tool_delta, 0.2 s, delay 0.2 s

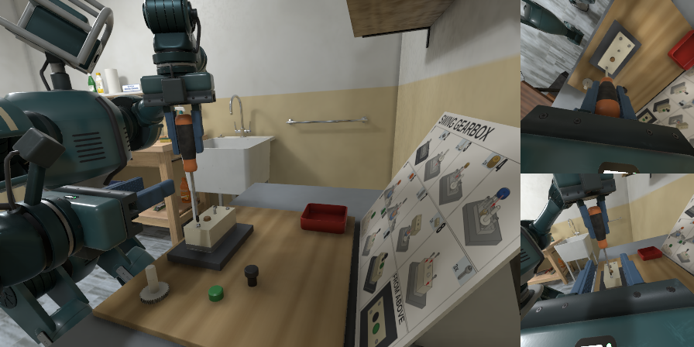R -163 109 357, 36 0 93, 93 1 -36, 46. L -133 71 470, 0 100 3, 100 0 3, 29. Base. Camera 1159, -2 26 96, 100 6 0

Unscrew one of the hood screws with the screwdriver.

R500500500 L499501500497500603472 B500500500
